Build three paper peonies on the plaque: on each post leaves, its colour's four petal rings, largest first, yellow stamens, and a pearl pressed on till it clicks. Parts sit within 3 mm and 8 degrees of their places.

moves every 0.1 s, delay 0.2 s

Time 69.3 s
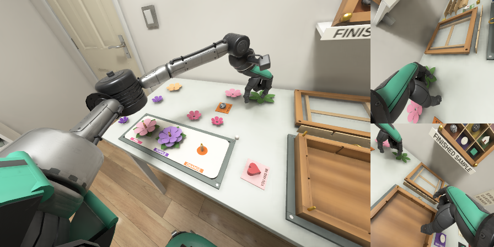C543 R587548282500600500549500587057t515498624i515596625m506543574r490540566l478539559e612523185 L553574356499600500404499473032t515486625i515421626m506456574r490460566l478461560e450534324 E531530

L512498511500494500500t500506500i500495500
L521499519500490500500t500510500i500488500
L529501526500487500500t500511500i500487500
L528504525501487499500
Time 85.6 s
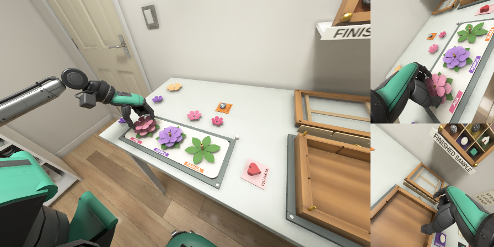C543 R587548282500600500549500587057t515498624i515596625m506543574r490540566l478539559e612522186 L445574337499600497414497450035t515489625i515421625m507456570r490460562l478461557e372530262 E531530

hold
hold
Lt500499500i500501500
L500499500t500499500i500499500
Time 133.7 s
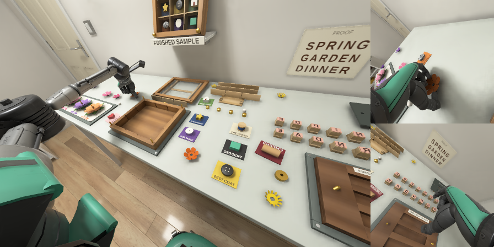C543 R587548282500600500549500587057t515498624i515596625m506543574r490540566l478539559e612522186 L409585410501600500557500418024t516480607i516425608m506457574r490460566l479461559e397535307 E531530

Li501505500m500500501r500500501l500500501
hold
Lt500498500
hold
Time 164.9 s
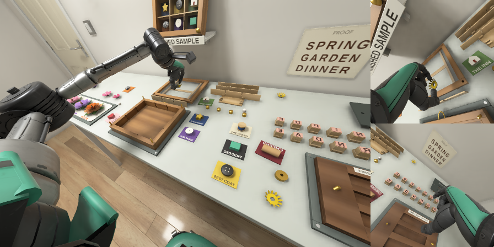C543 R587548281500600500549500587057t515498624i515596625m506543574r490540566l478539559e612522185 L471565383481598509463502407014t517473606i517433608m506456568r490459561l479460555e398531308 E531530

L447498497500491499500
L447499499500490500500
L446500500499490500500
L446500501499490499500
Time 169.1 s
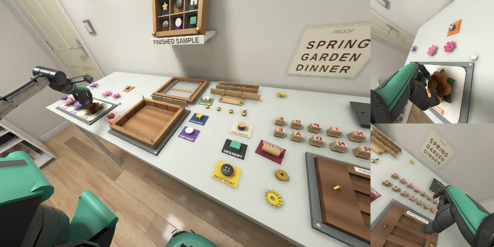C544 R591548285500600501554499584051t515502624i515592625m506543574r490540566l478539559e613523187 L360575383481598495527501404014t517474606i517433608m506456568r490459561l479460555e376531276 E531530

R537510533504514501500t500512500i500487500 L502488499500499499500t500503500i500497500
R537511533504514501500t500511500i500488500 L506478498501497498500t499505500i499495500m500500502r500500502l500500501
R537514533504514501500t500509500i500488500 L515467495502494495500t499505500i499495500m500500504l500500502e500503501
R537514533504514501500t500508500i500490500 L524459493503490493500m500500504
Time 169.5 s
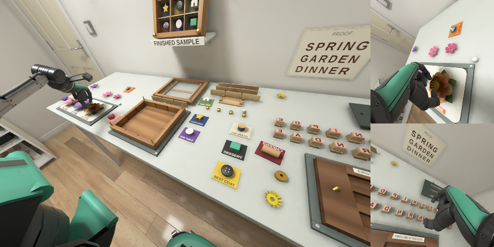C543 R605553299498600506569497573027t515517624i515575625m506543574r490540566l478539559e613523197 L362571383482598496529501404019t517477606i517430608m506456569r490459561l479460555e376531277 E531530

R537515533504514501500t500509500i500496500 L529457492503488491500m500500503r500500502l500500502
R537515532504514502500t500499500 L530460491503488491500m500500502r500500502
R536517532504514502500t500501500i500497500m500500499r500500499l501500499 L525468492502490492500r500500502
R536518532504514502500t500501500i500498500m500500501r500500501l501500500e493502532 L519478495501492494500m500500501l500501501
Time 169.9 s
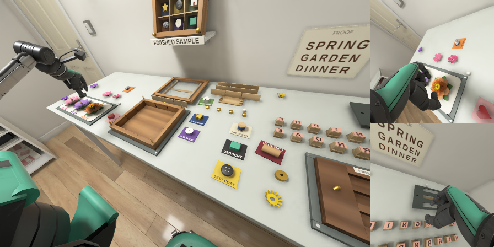C543 R621559313497599511582497557014t515526624i515567625m506543574r490540566l478539559e612524208 L373554379494600499544502410024t516480606i516426608m506456573r490459564l478460558e376531277 E531530

R535519532503513501500t500502500i500499500m500500501r499500500 L510489498500496496500r500501501
R535519532503513501500t500504499i500498499m500500499r500501499l500500499 L503496499r500501501
R534520531504513502500t500501500i499500500m500501500r500501500l500500501 Ll501501501
R533519530504513502500t500502500i500497500m500500499r500500499l500500499
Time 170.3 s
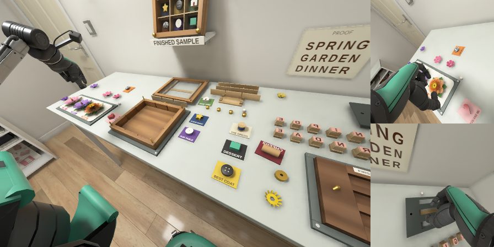C543 R636567327496599515592498540012t515527624i515565625m506543574r490540565l479539559e608526223 L379548378500600500550500414024t516480606i516426608m506456574r490460566l478461559e377531278 E531530

R526516524503510502500m500500498r500500499l500500499
R517512516502507501500t500502500r500500498l500500498
R510506509502504500500t500501500i500502500m500500501r500500501l500500501
R505502504
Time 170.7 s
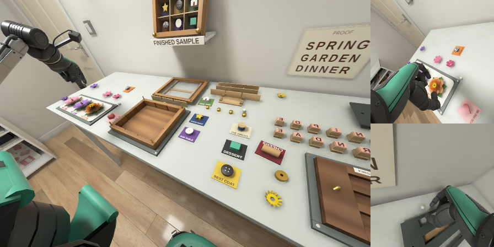C543 R647575337494598519596500526009t515528624i515562625m507544572r490540564l479539558e600530238 L379548378500600500550500414024t516480606i516426608m506456574r490460566l479461560e377531278 E531530

hold
hold
hold
R500499500500501500500 L500500500
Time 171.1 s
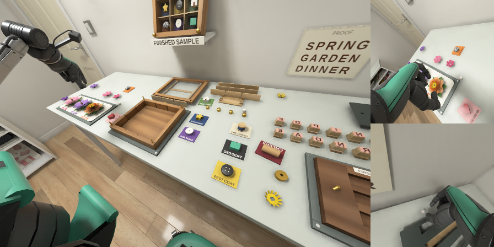C543 R648575338495598520597500525010t515529624i515565625m507544574r490540566l479539559e599530240 L379548378500600500550500414024t516480606i516426608m506456574r490460566l479461560e377531278 E531530

R500499500
R500499500500500500500
R500500500
hold
hold
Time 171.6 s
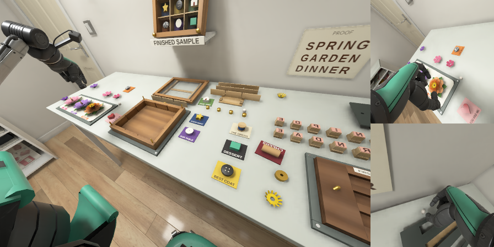C543 R648575338495598520597500525010t515529624i515565625m507544574r490540566l479539559e599530240 L379548378500600500550500414024t516480606i516426608m506456574r490460566l479461560e377531278 E531530

hold
R497500504
R494502507
R495505507
R497507505
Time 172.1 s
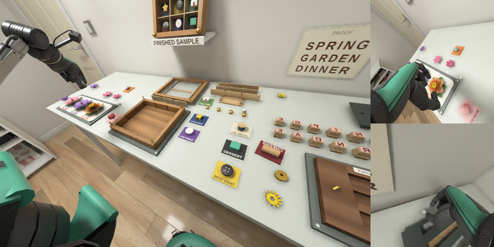C543 R647576340495598520597500525010t515529624i515565625m507544574r490540566l479539559e597531242 L379548378500600500550500414024t516480606i516426608m506456574r490460566l479461560e377531279 E531530

R499509502
R500509500
R500507500
R500504500
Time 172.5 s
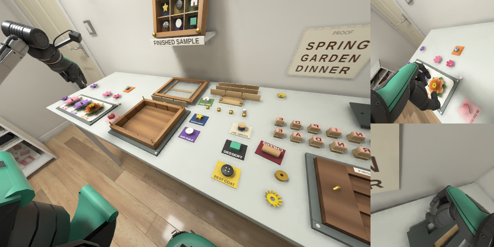C543 R646579341495598520597500525010t515529624i515565625m507544574r490540566l479539559e596532243 L379548378500600500550500414024t516480606i516426608m506456574r490460566l479461560e377531278 E531530

R499502500
hold
hold
hold
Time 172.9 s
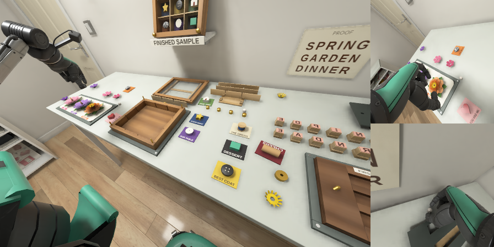C543 R646581341495598520597500525010t515529624i515565625m507544574r490540566l479539559e596533243 L379548378500600500550500414024t516480606i516426608m506456574r490460566l479461560e377531278 E531530

Rt500504500i500496500
hold
R500500499t499504500i500496500
Rt499504500i500495500
hold
Rt500504500i500496500
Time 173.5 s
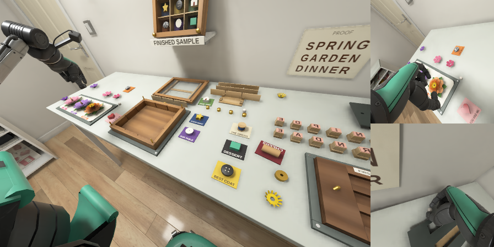C543 R646581341495598520597500525003t515534624i516560625m507544574r490540566l479539559e596533243 L379548378500600500550500414024t516480606i516426608m506456574r490460566l479461560e377531278 E531530

Rt501502499i501497499
Rt501505498i501494498m500500497r500500497l500500498
Rl501500497
Rt501507498i501494498m500500497r500500497
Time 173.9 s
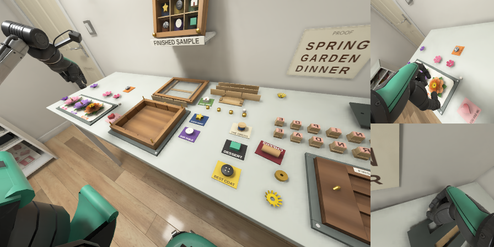C543 R646581341495598520597500525001t515535624i516558625m507544573r490540565l479539559e597533243 L379548378500600500550500414024t516480606i516426608m506456574r490460566l479461560e377531278 E531530

R500496500m500500497r500500497l501501498
R500491500m500500497r500500497l500500498
R500487500m500500497l500500498
R499486500
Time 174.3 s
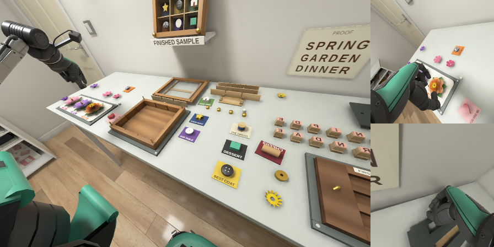C543 R646579341495598520597500525000t515535624i516557625m507544569r490540561l479540555e596532243 L379548378500600500550500414024t516480606i516426608m506456574r490460566l479461560e377531278 E531530

R496486498m500500497r500501498l500501498
R491487495
R489489493
R489491494
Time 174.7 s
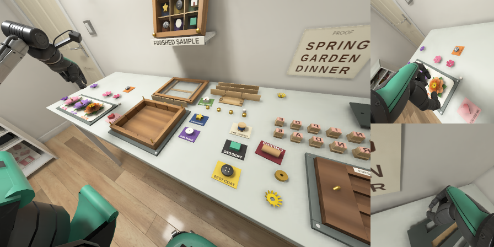C543 R644574340495598520597500525000t515535624i516557625m507544566r490541559l479540553e598530241 L379548378500600500550500414024t516480606i516426608m506456574r490460566l479461560e377531278 E531530

R491494495
R495496497r499501499
R497497499
hold
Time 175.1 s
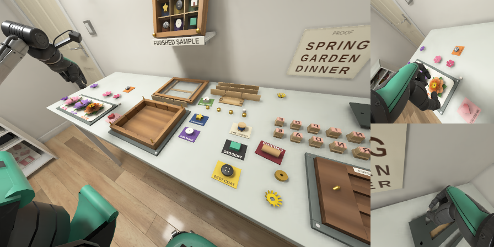C543 R640571338495598520597499525000t515535624i516557625m507544565r490541558l479541553e601528238 L379548378500600500550500414024t516480606i516426608m506456574r490460566l479461560e377531279 E531530

hold
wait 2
R500500499
hold
hold
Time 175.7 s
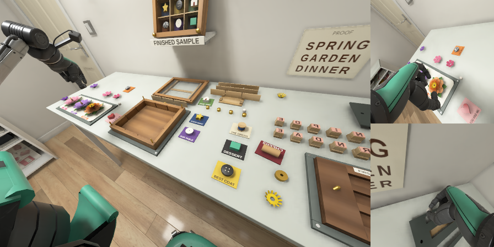C543 R640571338495598520597500525000t515535624i516557625m507544565r490542558l478541553e601528237 L379548378500600500550500414024t516480606i516426608m506456574r490460566l479461560e377531278 E531530

hold
R488496497499497500500
R474492493499494500500
R461488489500491500500
R453488486500489500500
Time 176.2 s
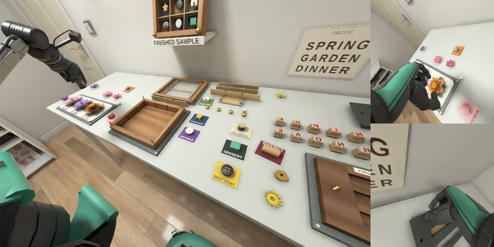C543 R638570338495598520597500526000t515535624i516557625m507544565r490542558l478541553e601528236 L379548378500600500550500414024t516480606i516426608m506456574r490460566l479461560e377531278 E531530

R448488486499488500500
R446489487499488500500
R446492488499488500500
R445495489499488500500
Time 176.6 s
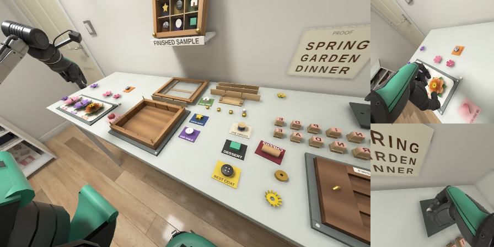C543 R617565332493598518591499542000t515535624i516557625m507544565r490542558l478541553e607525225 L379548378500600500550500414024t516480606i516426608m506456574r490460566l479461560e377531279 E531530

R445496490500489501500
R445496491500489501500
R445496491500489501500
R445496491499489500500
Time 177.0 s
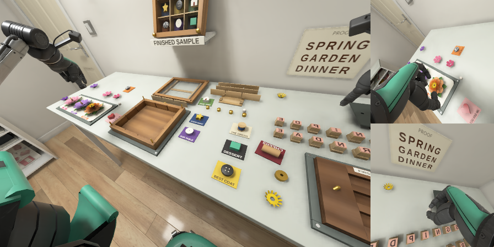C543 R594563326490598517583499556000t515535624i516557625m507544565r490542558l478541553e608524223 L379548378500600500550500414024t516480606i516426608m506456574r490460566l479461560e377531279 E531530

R445497491499489500500e495493509
R445497490500489501500
R445497490500489501500
R446497490500489501500
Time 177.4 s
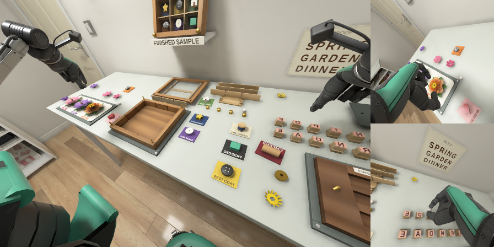C543 R570562322488598515573499569000t515535624i516557625m507544565r490542558l478541553e606522227 L379548378500600500550500414024t516480606i516426608m506456574r490460566l479461560e377531278 E531530

R446497491500489500500
R446496491501489500500
R446496491501489501500
R449497491500490501500
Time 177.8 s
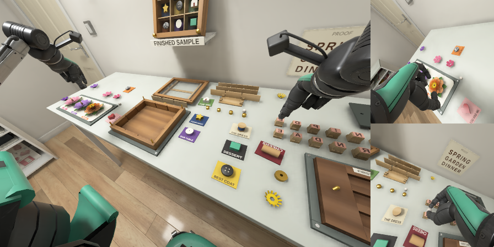C543 R547561318485598513561498579000t515535624i516557625m507544565r490542558l478541553e602521234 L379548378500600500550500414024t516480606i516426608m506456574r490460566l479461560e377531279 E531530

R459498493500492501500
R471498495500494501500
R485499497
hold
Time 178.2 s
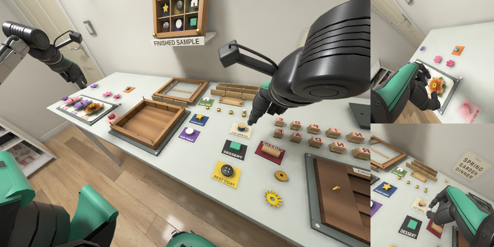C543 R528560314483598512550498587000t515535624i516557625m507544565r490542558l478541553e596519242 L379548378500600500550500414024t516480606i516426608m506456574r490460566l479461560e377531279 E531530

hold
hold
hold
B500503500
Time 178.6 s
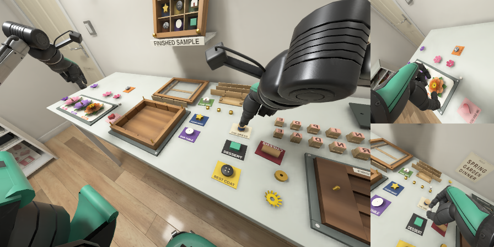C543 R525559314482598511548499588000t515535624i516557625m507544565r490542558l478541553e596519242 L379548378500600500550500414024t516480606i516426608m506456574r490460566l479461560e377531279 E531530

B499508500
B498514500
B497518500
B497522500
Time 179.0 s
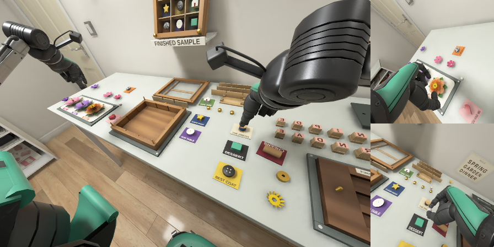C543 R525559314482598511548499588000t515535624i516557625m507544565r490542558l478541553e595519242 L379548378500600500550500414024t516480606i516426608m506456574r490460566l479461560e376531279 E531530

B497526500
B497531500
B496535500
B495538500
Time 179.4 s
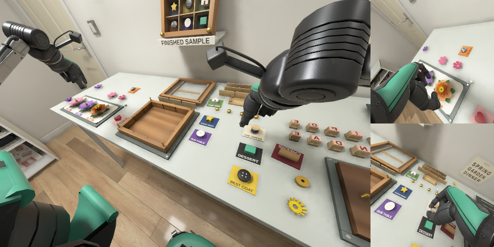C543 R525559314482598511548499588000t515535624i516557625m507544565r490542558l478541553e595519242 L379548378500600500550500414024t516480606i516426608m506456574r490460566l479461560e376531279 E531530

B494541500
B494544500
B494547500
B494550500
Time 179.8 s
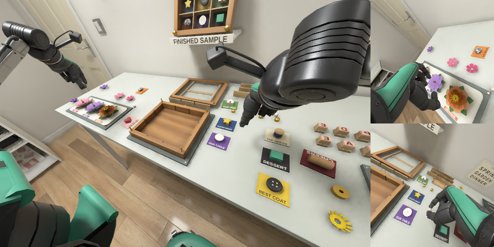C543 R525559314482598511548499588000t515535624i516557625m507544565r490542558l478541553e596519242 L379548378500600500550500414024t516480606i516426608m506456574r490460566l479461560e377531279 E531530

B494553500
B494555499
B493556499
B492557500
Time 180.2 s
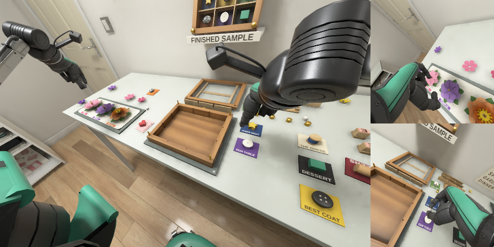C543 R525559314482598511548499588000t515535624i516557625m507544565r490542558l478541553e596519242 L379548378500600500550500414024t516480606i516426608m506456574r490460566l479461560e377531279 E531530

B492558500
B493559500
B493560500
B493560500
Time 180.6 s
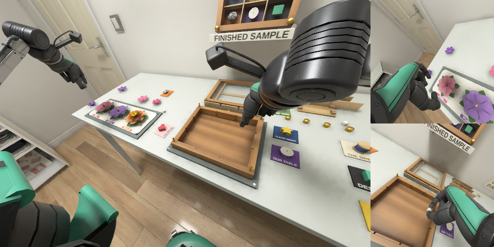C543 R525559314482598511548499588000t515535624i516557625m507544565r490542558l478541553e596519242 L379548378500600500550500414024t516480606i516426608m506456574r490460566l479461560e377531279 E531530

B492559500
B492558500
B493557500
B494555500
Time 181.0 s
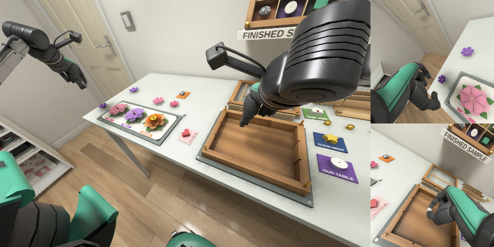C543 R525559314482598511548499588000t515535624i516557625m507544565r490542558l478541553e596519242 L379548378500600500550500414024t516480606i516426608m506456574r490460566l479461560e377531278 E531530

B493553500
B493551500
B494549500
B495547500
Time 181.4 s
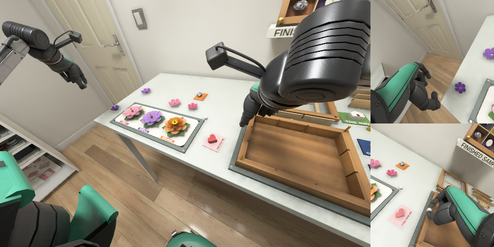C543 R525559314482598511548499588000t515535624i516557625m507544565r490542558l478541553e596519242 L379548378500600500550500414024t516480606i516426608m506456574r490460566l479461560e377531278 E531530

B495544499
B495540499
B495536500
R501499499501500500500 B495533501
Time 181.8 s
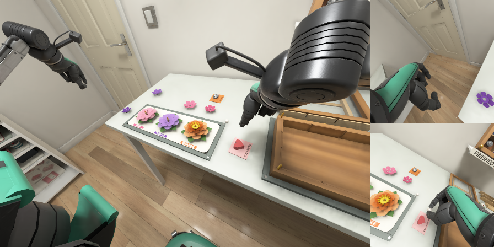C543 R525559314482598511548499588000t515535624i516557625m507544565r490542558l478541553e596519242 L379549378500600500550499414024t516480606i516426608m506456574r490460566l479461560e377531278 E531530

B496529500
B497525500
B498520500
B498516500
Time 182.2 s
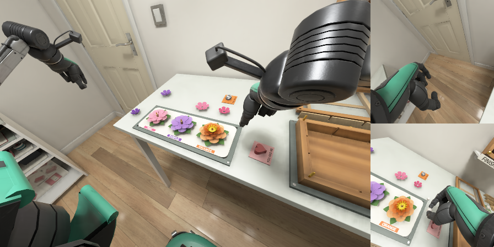C543 R525559314483598512548498588000t515535624i516557625m507544565r490542558l478541553e596519242 L379549378500600500550500414024t516480606i516426608m506456574r490460566l479461560e377531278 E531530

B499512500
B499507500
hold
hold
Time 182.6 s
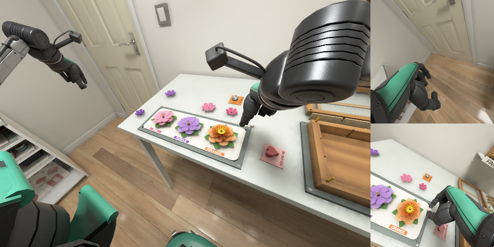C543 R525559314482598512548498588000t515535624i516557625m507544565r490542558l478541553e596519242 L379548378500600500550500414024t516480606i516426608m506456574r490460566l479461560e377531278 E531530

R501500499
R495504502
R489509505
R485512507
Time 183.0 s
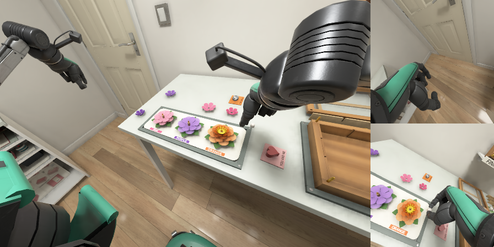C543 R524560314482598512548498587000t515535624i516557625m507544565r490542558l478541553e595519243 L379548378500600500550500414024t516480606i516426608m506456574r490460566l479461560e377531279 E531530

R485513507
R488510505
R491507503
R495504502
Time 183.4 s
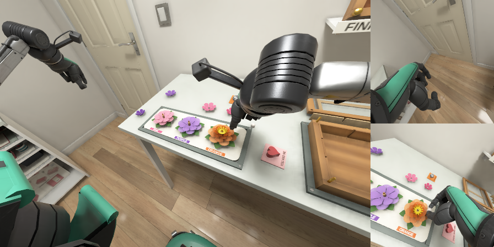C543 R518565317482598512548498588000t515535624i516557625m507544565r490542558l478541553e591521248 L379548378500600500550500414024t516480606i516426608m506456574r490460566l479461560e377531278 E531530

R497503502
hold
hold
hold
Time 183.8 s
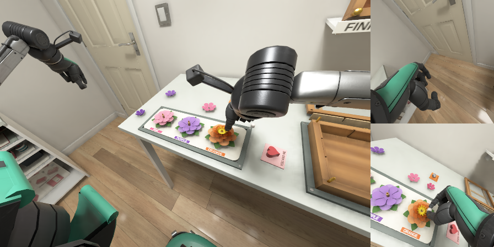C543 R517567318482598512548498588000t515535624i516557625m507544565r490542558l478541553e590522249 L379548378500600500550500414024t516480606i516426608m506456574r490460566l479461560e377531279 E531530

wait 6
R499499500
hold
hold
hold
R496501501t502506499
R491502503
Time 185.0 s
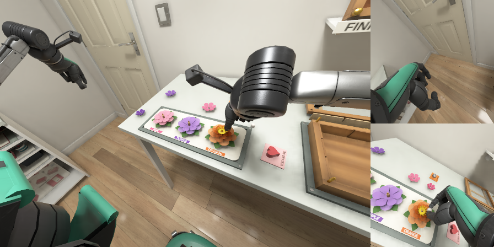C543 R517566318482598512548498588000t515535624i516557625m507544565r490542558l478541553e590522249 L379548378500600500550500414024t516480606i516426608m506456574r490460566l479461560e377531279 E531530

R490503503
R493503503
R496504502
R498504501
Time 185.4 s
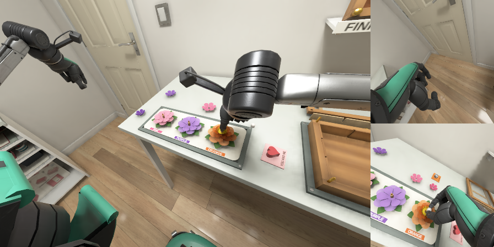C543 R513568319482598512548498588000t516535624i516557625m507544565r490542558l478541553e587522252 L379548378500600500550500414024t516480606i516426608m506456574r490460566l479461560e377531278 E531530

R499504500
R499503500
R500503499
R500503499
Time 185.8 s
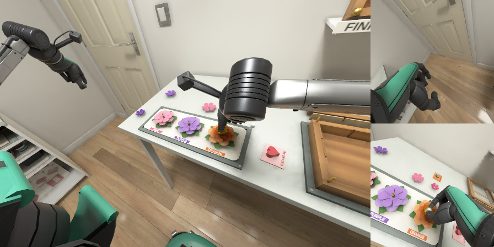C543 R513570319482598512548498588000t516535624i516557625m507544565r490542558l478541553e586523252 L379548378500600500550500414024t516480606i516426608m506456574r490460566l479461560e377531279 E531530

R500503500
hold
Rt499506498
R501502499
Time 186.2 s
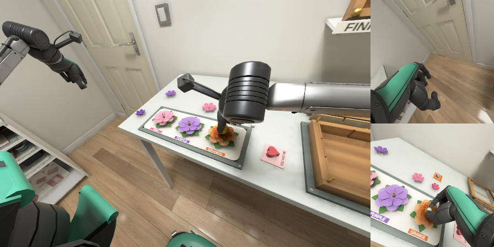C543 R512570319482598512548498588000t517535624i516557625m507544565r490542558l478541553e586523252 L379548378500600500550500414024t516480606i516426608m506456574r490460566l479461560e377531279 E531530

hold
hold
R502502499
hold
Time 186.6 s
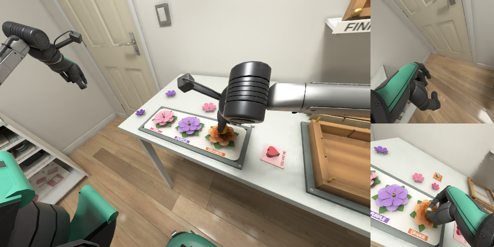C543 R512570319482598512548498588000t516535624i516557625m507544565r490542558l478541553e586523252 L379548378500600500550500414024t516480606i516426608m506456574r490460566l479461560e377531279 E531530

R502502499
hold
hold
hold
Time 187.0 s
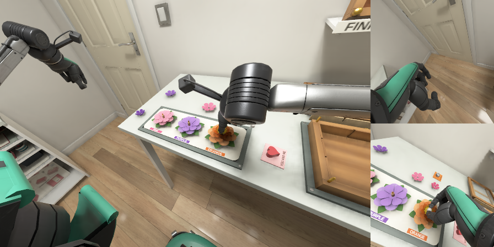C543 R513571319482598512548498588000t515535624i516557625m507544565r490542558l478541553e587523252 L379548378500600500550500414024t516480606i516426608m506456574r490460566l479461560e377531278 E531530

hold
hold
hold
Rt500503499i500497499
R500499500t500499500i500499500
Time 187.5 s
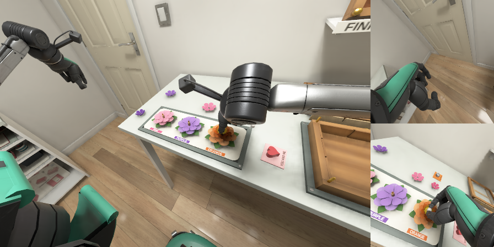C543 R513571319482598512548498588000t515535624i516557625m507544565r490542558l478541553e587523252 L379548378500600500550500414024t516480606i516426608m506456574r490460566l479461560e377531278 E531530

R500498500i500501500
R500497500t500499500i500502500
R500495500498500497500t500498500i500503500
R499492501496500494500t500498500
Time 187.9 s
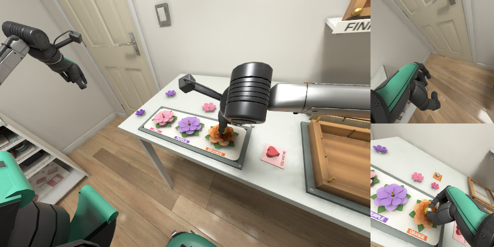C543 R513570319482598512548498588002t515534624i516558625m507544565r490542558l478541553e587523252 L379548378500600500550500414024t516480606i516426608m506456574r490460566l479461560e377531278 E531530

R496491501493500490500i500502500m500500501r500500501l500500501
R496493501492500488500t500499500i499502500m500499503r500499504l501498503
R497496501494500491500t500499500m500498504r500499504
R499498501496500495500m500498504r500500504l501498503
